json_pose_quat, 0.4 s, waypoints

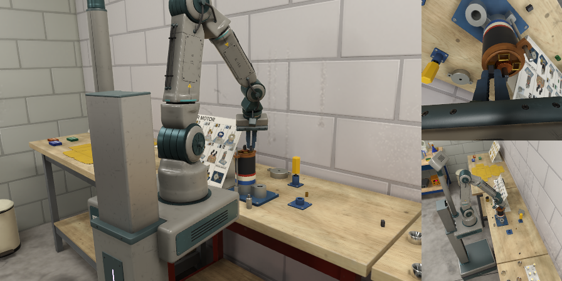R 424 -12 198, 27 20 -94, -61 79 0, 8. Base. Camera -626 -652 500, 76 61 -22, 62 -79 -3
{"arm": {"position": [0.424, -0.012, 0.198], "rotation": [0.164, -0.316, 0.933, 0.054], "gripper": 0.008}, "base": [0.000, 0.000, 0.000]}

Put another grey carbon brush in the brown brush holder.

{"arm": {"position": [0.424, -0.012, 0.189], "gripper": 0.000}}
